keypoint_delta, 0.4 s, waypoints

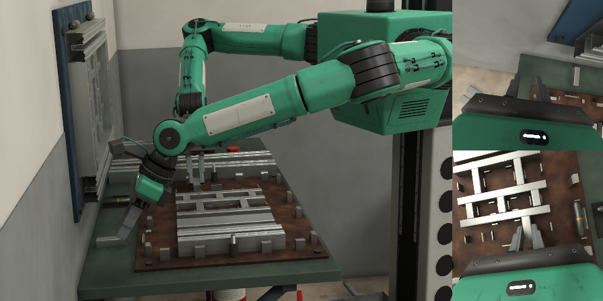R -99 521 1675, 4 88 -47, -100 0 -9, 18. L -215 463 1188, -53 85 -4, -9 0 100, 32. Base. Camera 563, -1 26 97, 100 4 0

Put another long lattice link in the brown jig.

R500511498493500499509500500 L500500500 B500500500
